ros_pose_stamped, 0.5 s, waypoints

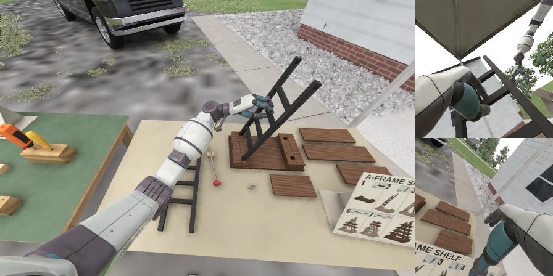R 441 -765 1104, 10 -15 -98, 95 -28 14, 119, tips 21 -14 152, 30 130 154, 6 130 154. L 707 -230 1030, -1 -94 -33, 7 33 -94, 12, tips 21 -40 153, 30 -73 154, 6 -72 154. Base. Head 4 50. Camera 174 5 1473, 64 4 -77, 6 -100 0
right_pose: {position: {x: 0.4408, y: -0.7655, z: 1.1040}, orientation: {x: 0.801, y: 0.592, z: -0.004, w: 0.088}}
right_gripper: {position: 0.1190}
right_thumb: {thumb_x: 0.0214, thumb_y: -0.0137, thumb_z: 0.1519}
right_index: {index_x: 0.0299, index_y: 0.1297, index_z: 0.1536}
right_middle: {middle_x: 0.0058, middle_y: 0.1303, middle_z: 0.1545}
left_pose: {position: {x: 0.7070, y: -0.2301, z: 1.0299}, orientation: {x: 0.030, y: 0.816, z: -0.577, w: 0.014}}
left_gripper: {position: 0.0121}
left_thumb: {thumb_x: 0.0215, thumb_y: -0.0397, thumb_z: 0.1531}
left_index: {index_x: 0.0300, index_y: -0.0727, index_z: 0.1541}
left_middle: {middle_x: 0.0065, middle_y: -0.0717, middle_z: 0.1542}
base: {forward: 0.0000, left: 0.0000, turn_left: 0.000}
head: {pan: 0.061, tilt: 0.874}

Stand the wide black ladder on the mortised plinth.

right_pose: {position: {x: 0.4405, y: -0.7656, z: 1.1038}, orientation: {x: 0.801, y: 0.592, z: -0.004, w: 0.088}}
right_thumb: {thumb_x: 0.0212, thumb_y: -0.0135, thumb_z: 0.1519}
right_index: {index_x: 0.0300, index_y: 0.1295, index_z: 0.1536}
right_middle: {middle_x: 0.0057, middle_y: 0.1302, middle_z: 0.1545}
left_pose: {position: {x: 0.7071, y: -0.2241, z: 1.0139}, orientation: {x: 0.030, y: 0.816, z: -0.577, w: 0.014}}
left_gripper: {position: 0.0000}
left_thumb: {thumb_x: 0.0236, thumb_y: -0.0645, thumb_z: 0.1448}
left_index: {index_x: 0.0294, index_y: -0.0587, index_z: 0.1489}
left_middle: {middle_x: 0.0067, middle_y: -0.0639, middle_z: 0.1506}
base: {forward: 0.0000, left: -0.0002, turn_left: 0.000}
head: {pan: 0.058, tilt: 0.876}
